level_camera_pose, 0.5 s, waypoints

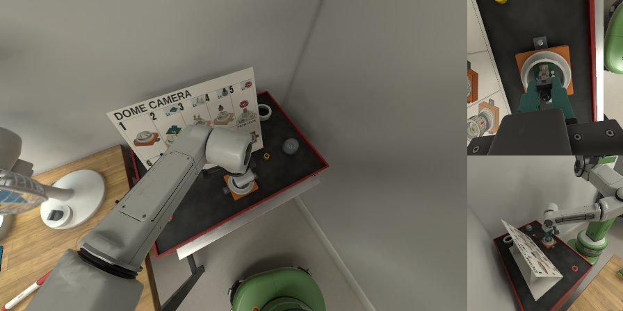R 26 488 161, 14 99 7, 45 0 -89, 21. Base. Head -11 64. Camera 571, 0 90 44, 100 0 0
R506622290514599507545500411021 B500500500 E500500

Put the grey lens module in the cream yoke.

R506623290514599507545500411013
